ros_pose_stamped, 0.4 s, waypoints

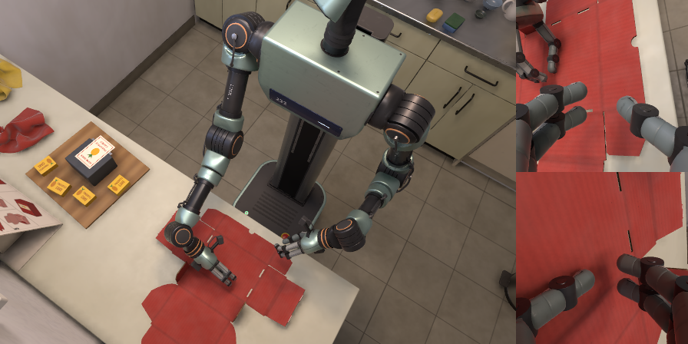R 547 36 25, 1 77 -64, 20 62 76, 18, tips 0 -15 142, 12 20 147, -12 20 147. L 383 136 119, 32 -60 -73, -88 10 -46, 25, tips 0 21 145, 12 -21 147, -12 -21 147. Base. Camera 715 147 1244, -40 -17 -90, -53 84 8
right_pose: {position: {x: 0.5474, y: 0.0356, z: 0.0251}, orientation: {x: -0.094, y: -0.900, z: -0.423, w: 0.037}}
right_gripper: {position: 0.0182}
right_thumb: {thumb_x: 0.0000, thumb_y: -0.0149, thumb_z: 0.1421}
right_index: {index_x: 0.0115, index_y: 0.0205, index_z: 0.1467}
right_middle: {middle_x: -0.0115, middle_y: 0.0205, middle_z: 0.1467}
left_pose: {position: {x: 0.3828, y: 0.1364, z: 0.1192}, orientation: {x: 0.567, y: -0.738, z: 0.362, w: 0.062}}
left_gripper: {position: 0.0246}
left_thumb: {thumb_x: 0.0000, thumb_y: 0.0212, thumb_z: 0.1453}
left_index: {index_x: 0.0115, index_y: -0.0205, index_z: 0.1466}
left_middle: {middle_x: -0.0115, middle_y: -0.0205, middle_z: 0.1466}
base: {forward: 0.0000, left: 0.0000, turn_left: 0.000}

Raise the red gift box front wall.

right_pose: {position: {x: 0.5417, y: 0.0324, z: 0.0050}, orientation: {x: -0.095, y: -0.902, z: -0.419, w: 0.045}}
right_gripper: {position: 0.0621}
right_thumb: {thumb_x: 0.0000, thumb_y: -0.0587, thumb_z: 0.1468}
right_index: {index_x: 0.0115, index_y: 0.0200, index_z: 0.1463}
right_middle: {middle_x: -0.0115, middle_y: 0.0200, middle_z: 0.1463}
left_pose: {position: {x: 0.3670, y: 0.1146, z: 0.1242}, orientation: {x: 0.442, y: -0.814, z: 0.377, w: 0.024}}
left_thumb: {thumb_x: 0.0000, thumb_y: 0.0215, thumb_z: 0.1453}
left_index: {index_x: 0.0115, index_y: -0.0200, index_z: 0.1466}
left_middle: {middle_x: -0.0115, middle_y: -0.0200, middle_z: 0.1466}
base: {forward: -0.0003, left: 0.0000, turn_left: 0.000}
